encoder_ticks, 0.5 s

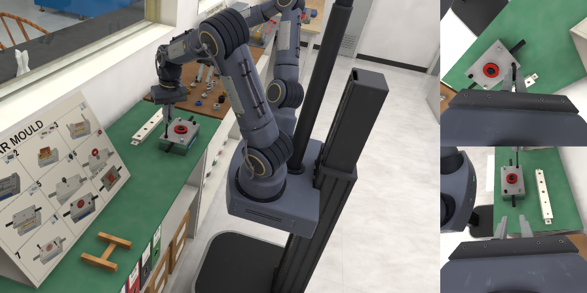R joints 42 16 20 102 18 73 61, 393 -253 167, 0 71 -71, 100 0 0, 25. L joints -24 31 7 101 -24 61 -1, 418 46 130, 0 0 -100, 71 71 0, 6. Torso joints 509. Base. Camera 45 984 724, 16 -81 -56, -95 -27 13
2527,2229,2281,3211,2255,2880,2744,25,1779,2396,2123,3197,1777,2740,2032,6,509,0,0,2048

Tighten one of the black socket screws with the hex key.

2526,2229,2281,3211,2255,2880,2744,25,1903,2421,2281,3181,1693,2780,1367,0,508,0,0,2048
